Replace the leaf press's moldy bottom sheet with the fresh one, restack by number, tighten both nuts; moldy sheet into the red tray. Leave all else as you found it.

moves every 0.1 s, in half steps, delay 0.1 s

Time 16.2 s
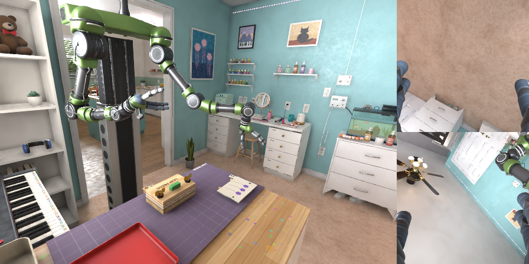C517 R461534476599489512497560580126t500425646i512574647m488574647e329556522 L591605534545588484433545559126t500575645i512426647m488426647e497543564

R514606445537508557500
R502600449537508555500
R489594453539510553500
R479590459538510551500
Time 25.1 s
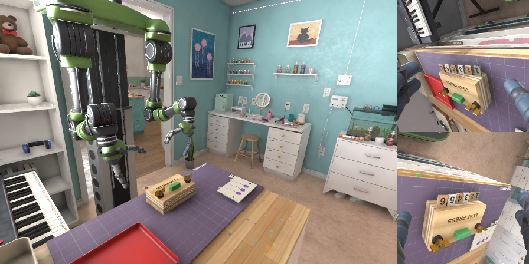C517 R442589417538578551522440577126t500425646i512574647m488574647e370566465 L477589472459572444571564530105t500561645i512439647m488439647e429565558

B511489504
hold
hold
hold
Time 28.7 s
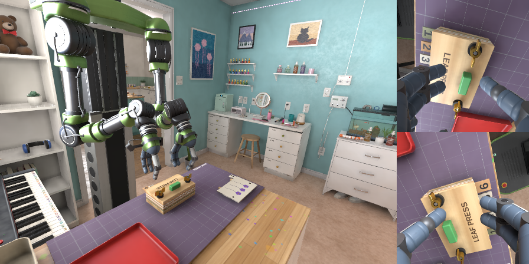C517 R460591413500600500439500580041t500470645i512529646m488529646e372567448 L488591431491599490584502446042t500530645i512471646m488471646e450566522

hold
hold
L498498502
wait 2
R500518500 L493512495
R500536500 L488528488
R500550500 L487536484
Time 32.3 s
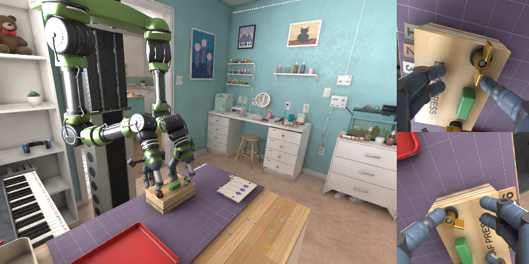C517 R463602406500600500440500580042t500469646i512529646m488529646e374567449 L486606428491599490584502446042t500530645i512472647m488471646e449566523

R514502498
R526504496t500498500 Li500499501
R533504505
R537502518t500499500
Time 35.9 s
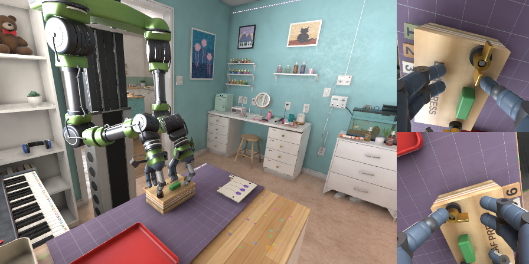C517 R466602406500600500440500580039t500472645i512529646m488529646e376567448 L486606428491599490584502446042t500530646i512471646m488471646e449566523

R520498539t500496500
R505498544t500499500
R486498541
R471500533t500503499
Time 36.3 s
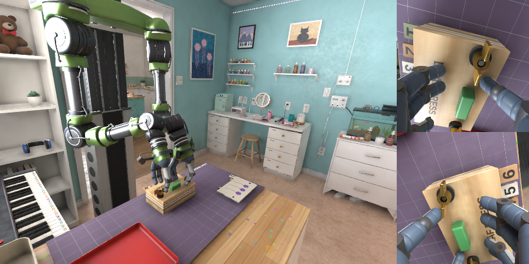C517 R470602412500600500440501580046t500466646i512529646m488529646e378567447 L486606428491599490584502446042t500530645i512471646m488471646e449566523

R458500519t500504499
R456500503t500505499
R459500484t500506499
R467500471t500506499
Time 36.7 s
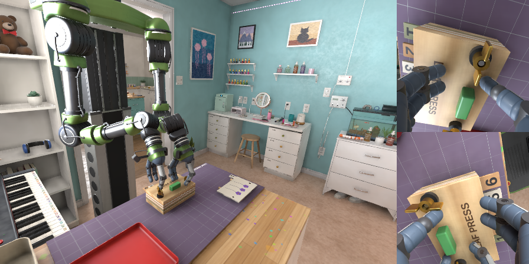C517 R463602415501600500439501580044t500467646i512529646m488529646e372567448 L486606428491599490584502446042t500530645i512471646m488471646e449566523

R481500458
R499500454
R518500459t500499501
R534500468t500497501
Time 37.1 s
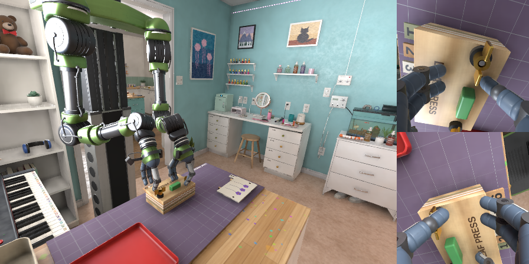C517 R461602409501600500439500580037t500475644i512529646m488529646e370566450 L486606428491599490584502446042t500530646i512471646m488471646e449566523

R542500485t500495501
R545498501t500494501
R540498520t500493501 Li500497501
R530498536
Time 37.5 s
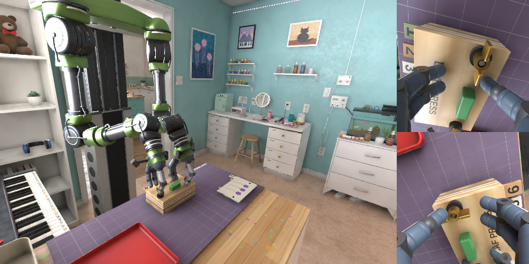C517 R467602406500600500440500580040t500472645i512529646m488529646e377567448 L486606428491599490584502446042t500530646i512471646m488471646e449566523

R513500545t500497501
R497498545 Li500497502
R480498538t500501500
R466498528t500503499
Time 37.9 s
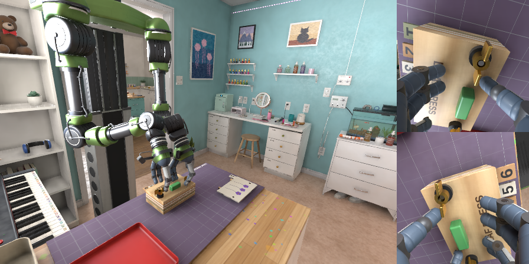C517 R469601413500600499440501580046t500465646i512529646m488529646e378567447 L486606427491599490584502446042t500530645i512471646m488471646e449566523

R457500513t500505499
R455500497t500506499
R462500478t500506499 Lt500504501i500498502
R472500464t500505499
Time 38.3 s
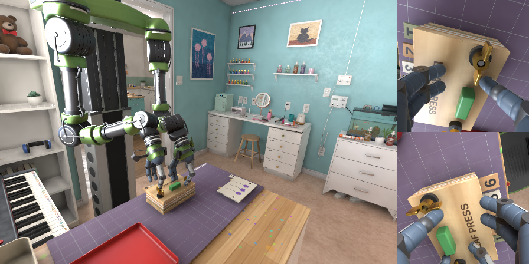C517 R464601415501600500439501580044t500467646i512529646m488529646e371567448 L486606427491599490584502445042t500530645i512471647m488471646e449566523

R489500457t500503500
R505500457 Lt500503500
R524500462t500498501
R536500474t500496501 Li500496501
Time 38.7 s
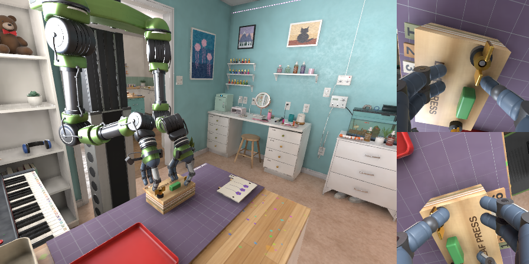C517 R461601408501600500439500580037t500475645i512529646m488529646e371566450 L486606428491599490584502445043t500531646i512472647m488471646e449566523

R542500494
R540498510t500498500 Lt500501500
R532498521
R520498527t500499500
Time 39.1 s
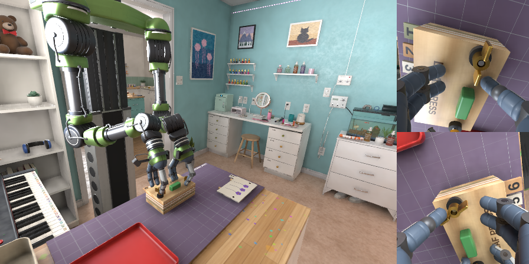C517 R468601407500600500440500580041t500471646i512529646m488529646e377567447 L486606427491599490584502445043t500531645i512471646m488471646e449566523

R510498525
R505498519 Lt500501501
hold
Li500497502
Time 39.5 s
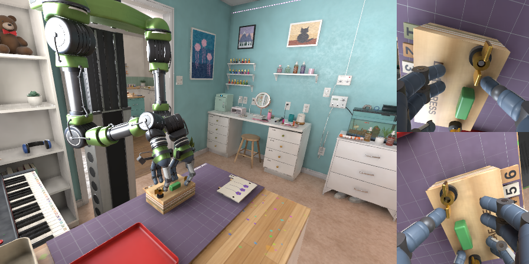C517 R470601411500600500440500580041t500470646i512529646m488529646e379567447 L486606427491599490584502445043t500531645i512471646m488471646e449566523

hold
hold
R502500502504498497500 L497504505
R509498503509494493500 L499496504
R515498504514490486500 L499484504
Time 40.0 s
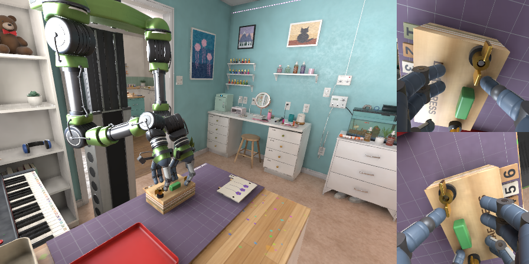C517 R470601411500600500440500580041t500470646i512529646m488529646e379567447 L486606427491599490584502445043t500531646i512471647m488471646e449566523

R517500505516488483500 L503474508502500498500i500497501
R511506504512490486500 L511476517507498493500t500499499i500500499
R507512505 L518486526510496488500i500502498
R502520502504498497500 L525494531514494488500
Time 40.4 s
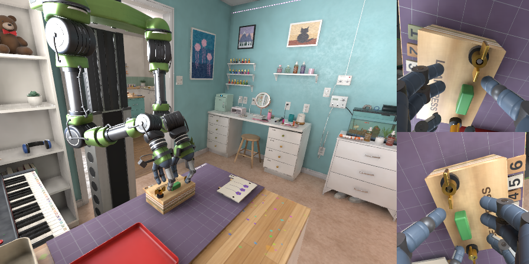C517 R473601412508599509435499576041t500470646i512529646m488529646e378567447 L487603429492599491584502446045t500531646i512469648m488471646e449566523

R500524502 L525498531514494488500
R498528502 L519500521511496490500i500501500
R498526502 L510500513
R498520502
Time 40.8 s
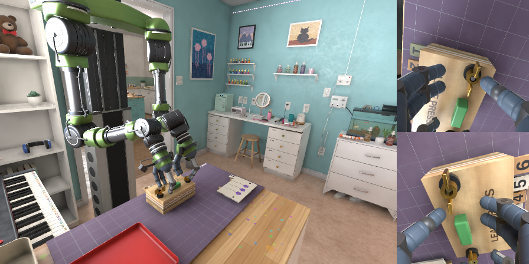C517 R474605412509599511434498575041t500470646i512529646m488529646e377567447 L491603433499600499586500449043t500530645i512471646m488471646e449566523

R498514502 L499498504
Rt500499500 L501500508
Ri500500501 L502500514
L503500518
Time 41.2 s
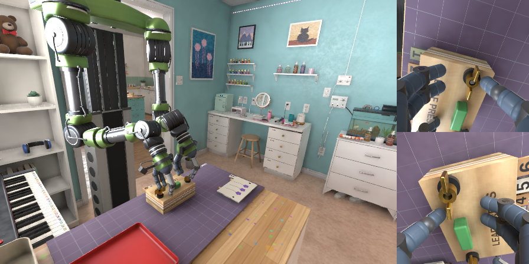C517 R474607412510599510434498575041t500470645i512529645m488529646e377567448 L492603435500600500586500449042t500530645i512471646m488471646e449566523

Ri500499502 L501500518
L497500519
L495500517
Rt500499501i500499502 L491500518
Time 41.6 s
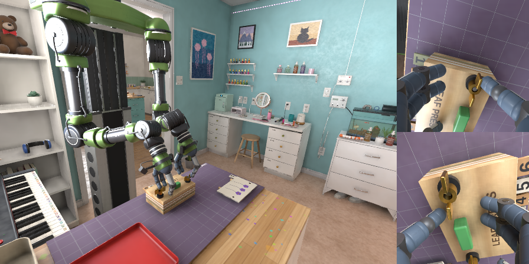C517 R474607412509599511434498575041t500470645i512529646m488529646e377567448 L492603437500600500586500449043t500531645i512471646m488471646e448566526

L488500516t500498500
Rt500498501i500499502 L486498514t500497500
L483498511t500496500
L487500508
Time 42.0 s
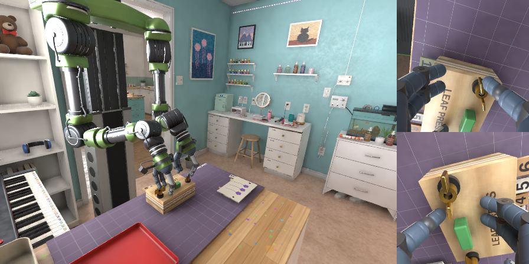C517 R474607412509599511434498575041t500470645i512529646m488529646e377567447 L490603440500600500586500449044t500533646i512471646m488471646e447567528

Ri500500502 Lt500496500
Lt500496500
hold
hold
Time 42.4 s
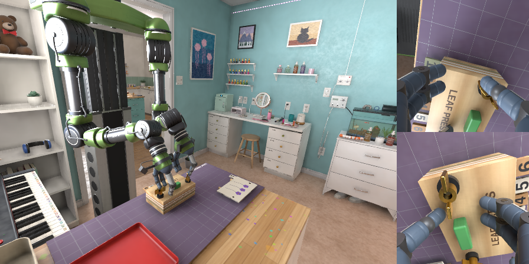C517 R474607412509599511434498575042t500470646i512528646m488529646e377567447 L488603441500600500586500449042t500530646i512471646m488471646e446567529

hold
Ri500501502 L490500502
L478500501
L469500493t500498499
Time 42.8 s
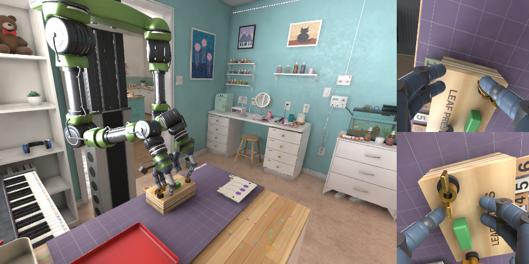C517 R474607412509599511434498575042t500470646i512528647m488529646e378567447 L488603441500600500586500449041t500530646i512471646m488471646e446567529

Ri500502502 L465498481
Rt500499500 L473498468
L485498458
L503500457
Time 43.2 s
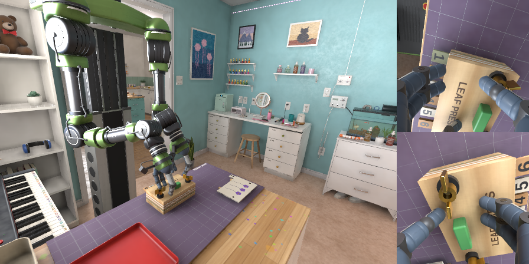C517 R474607412509599511434498575042t500469646i512528647m488529646e378567447 L483603439500600500586500449040t500528645i512471646m488471646e446567528

Ri500503502 L518500461t500501500
L534500472t500503501
Ri500504502 L543500487t500504501
Rt500501500 L545500505t500506501
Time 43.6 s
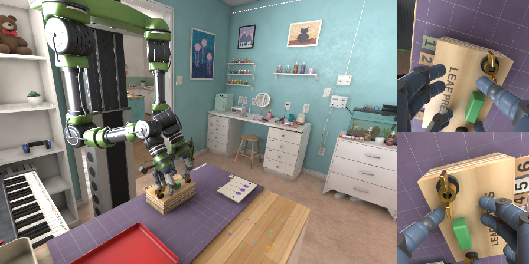C517 R474607412509599511434498575042t500469646i512528647m488529646e378567447 L485602432500600500586500449037t500525644i512471646m488471646e448566522

L540500522t500507501
Ri500504502 L528500538t500507501
Ri500504502 L513500547
L493500546
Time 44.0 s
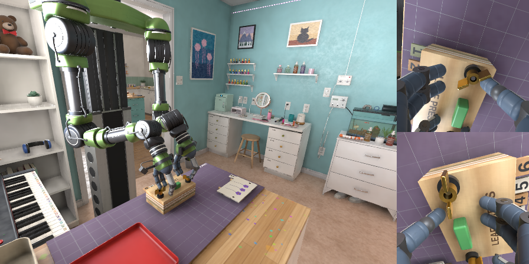C517 R474607412509599511434498575041t500470646i512528647m488529646e378567447 L491602434500600500586500449043t500532645i512471646m488471646e449566523

L478500540t500499500
L464500526
Ri500504501 L457500511t500496500
L456500491t500495500
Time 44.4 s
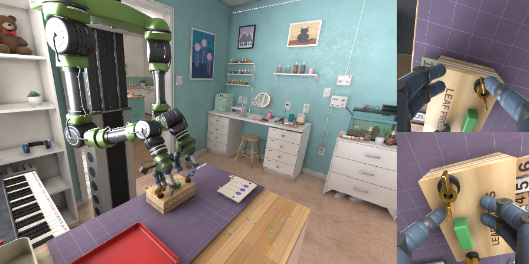C517 R474607412509599511434498575041t500470645i512529647m488529646e378567447 L489602441500600499586500449047t500535646i512471646m488471646e446567529

L464500475t500494499
Rt500499500i500504502 L478498461t500494499
L493498455t500495499
L512500458
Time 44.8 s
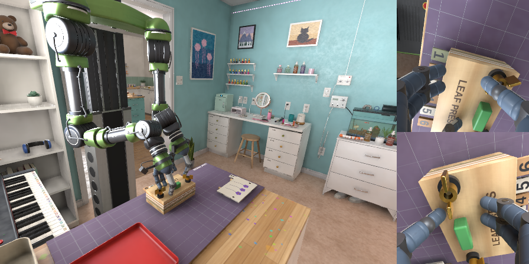C517 R474607412509599511434498575041t500470645i512529646m488529646e378567447 L483602438500600500586500449042t500530645i512471646m488471646e446567528

L527500463
L539500480t500503501
L546500495t500505501
L543500514t500506501
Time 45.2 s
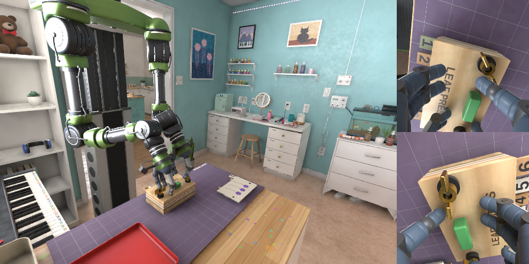C517 R474607412509599511434498575042t500470645i512529646m488529646e378567447 L486602432500600500586500449036t500524644i512471646m488471646e448566522

Ri500505503 L537500529t500507501
Rt500499501 L521500541t500506501
L503500546t500504501
L482500543
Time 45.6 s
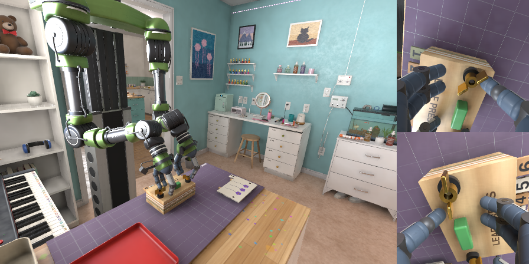C517 R474607412509599511434498575041t500470645i512529646m488529646e378567447 L492602435500600500586500449043t500532646i512471646m488471646e448566523

L469498533t500499500
L460498516t500497500
L455500499t500496499
L460500480t500495499
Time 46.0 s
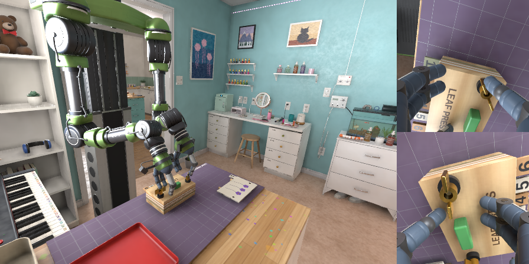C517 R474607412509599511434498575041t500470646i512529647m488529646e378567447 L488602441500600500586500449047t500535646i512471646m488471646e446567530

L470500466t500494499
L487498457t500494499
L503498455
L520498460
